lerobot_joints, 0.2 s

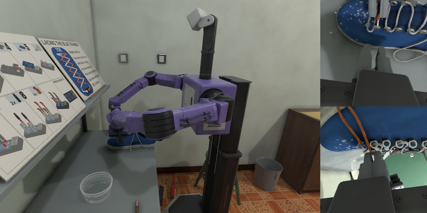R joints 97 40 59 84 -4 -65 113, 516 -83 95, -21 75 -63, -98 -13 17, 4. L joints 91 32 73 96 -59 -52 -18, 506 -9 85, 3 -54 -84, -100 -6 1, 12. Torso joints 740. Base. Camera 379 862 567, -11 -94 -31, -99 10 2
{"right_j1.pos": 97.1, "right_j2.pos": 39.8, "right_j3.pos": 58.6, "right_j4.pos": 83.6, "right_j5.pos": -4.4, "right_j6.pos": -65.1, "right_j7.pos": 113.3, "right_grip.pos": 4, "left_j1.pos": 91.3, "left_j2.pos": 32.4, "left_j3.pos": 73.4, "left_j4.pos": 96.0, "left_j5.pos": -59.1, "left_j6.pos": -52.2, "left_j7.pos": -18.2, "left_grip.pos": 12, "t1.pos": 739.9, "forward.pos": 0.0, "left.pos": 0.0, "turn_left.pos": 0.0}

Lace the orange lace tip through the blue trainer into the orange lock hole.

{"right_j1.pos": 96.9, "right_j2.pos": 38.9, "right_j3.pos": 58.5, "right_j4.pos": 83.9, "right_j5.pos": -4.6, "right_j6.pos": -63.8, "right_j7.pos": 113.3, "right_grip.pos": 0, "left_j1.pos": 97.2, "left_j2.pos": 25.0, "left_j3.pos": 68.3, "left_j4.pos": 94.0, "left_j5.pos": -60.0, "left_j6.pos": -57.2, "left_j7.pos": -5.6, "left_grip.pos": 12, "t1.pos": 739.8, "forward.pos": 0.0, "left.pos": 0.0, "turn_left.pos": 0.0}
